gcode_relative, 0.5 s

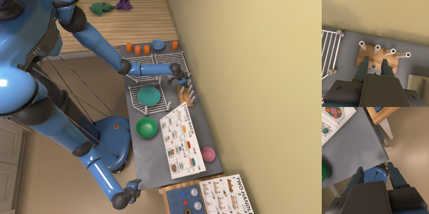R 410 -417 900, 27 27 -92, -4 -96 -29, 64. L 683 298 954, 48 13 -86, 26 -97 0, 35. Base. Camera 467 -425 1997, 4 44 -90, 100 6 7

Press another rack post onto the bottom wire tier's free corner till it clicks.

T2 G91 G1 X0.0 Y0.7 Z-47.6 A-0.1 B0.0 C0.6 S35.1
